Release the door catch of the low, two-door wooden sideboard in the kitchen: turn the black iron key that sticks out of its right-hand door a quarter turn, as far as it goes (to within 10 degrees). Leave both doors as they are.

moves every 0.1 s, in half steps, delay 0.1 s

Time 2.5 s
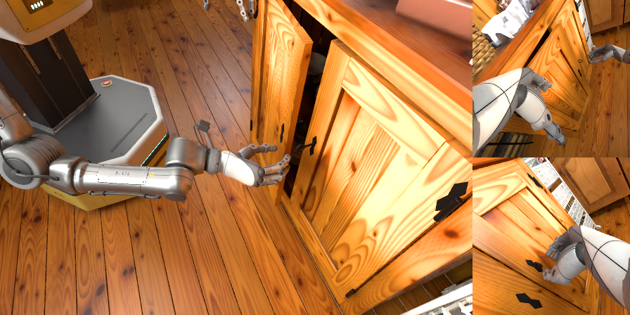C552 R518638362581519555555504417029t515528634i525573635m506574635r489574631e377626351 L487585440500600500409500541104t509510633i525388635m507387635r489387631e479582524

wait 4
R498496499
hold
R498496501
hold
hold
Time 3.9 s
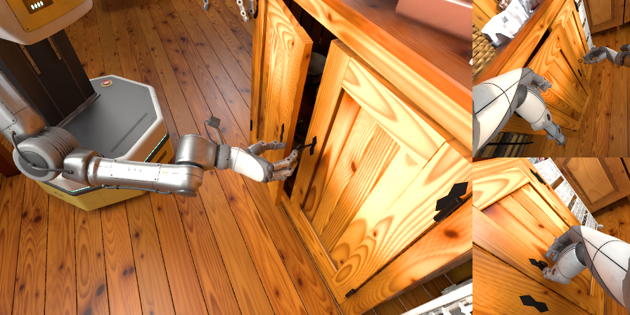C552 R524638365582519554555504416022t515531634i525569635m506569635r489570631e383626357 L487585440500600500409500541104t509510633i525388635m507387635r489387631e479583524

R528498511i500495500m500495500r500495500
R519498509t501503500i500495500m500495500r500495500
R512498505t501505500i500495500m500495500r500495500
Rt501505500i500495500m500495500r500495500
Rt501505500i500494500m500499500r500495500
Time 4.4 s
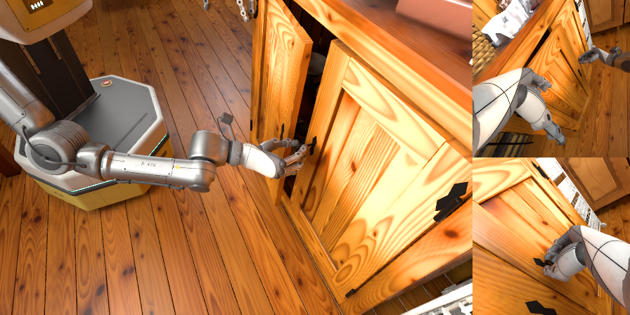C552 R531638368582518554554504416009t516536634i525562636m506561636r489562632e390623359 L487585440500600500409500542104t509510633i525388635m507387635r489387631e479582524

Rt501505500i499500500r500495500
Rt501505500r500496500
Rt501505500
Rt500506498i499492498m500497499r500497500
Rt502519492i498484495m500492497
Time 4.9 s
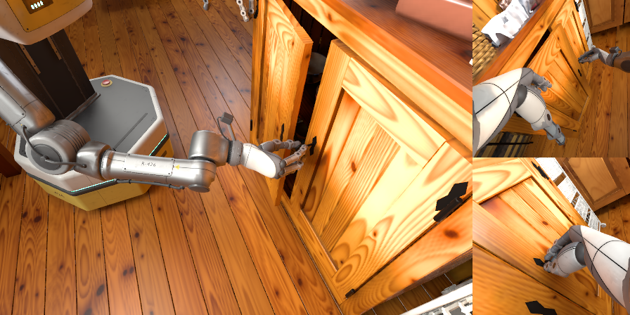C552 R531638368582518554554504416004t517542635i525562636m506562636r489556632e390623359 L487585440500600500409500541104t509510633i525388635m507387635r489387631e479582524

R500496500509500504500t503530485i497478491m499489495
R500496500523500508500t504533482i496478489m499489494
R500498500537500515500t504534482i498477489m499488494
R499500498549500520500t504534483r500499500
R499500498553498521500t503535483i498480491
